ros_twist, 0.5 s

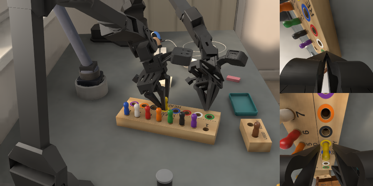R 242 -120 49, 33 -5 -94, 16 99 0, 27. L 355 -117 42, 4 -82 -57, 50 51 -70, 0. Camera 294 -779 494, -15 84 -53, 99 14 -5

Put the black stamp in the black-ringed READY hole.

right_twist: {linear: {x: 0.001, y: 0.000, z: 0.030}, angular: {x: -0.01, y: 0.00, z: 0.01}}
right_gripper: {position: 0.028}
left_twist: {linear: {x: 0.000, y: 0.000, z: 0.000}, angular: {x: 0.00, y: 0.00, z: 0.00}}
left_gripper: {position: 0.000}
